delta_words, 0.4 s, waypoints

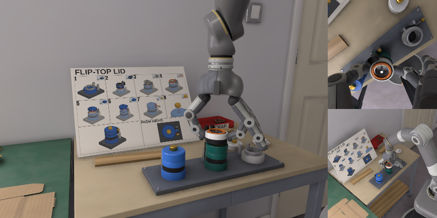R 140 206 570, 0 100 0, 94 0 -34, 51, tips 0 -39 166, 30 108 169, 0 35 163, -30 110 169. Base. Camera 303, 0 22 97, 100 0 0

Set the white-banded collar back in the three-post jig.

R right 1 up 6 close 15t500514495i500489507m500482493r500488507 B500500500
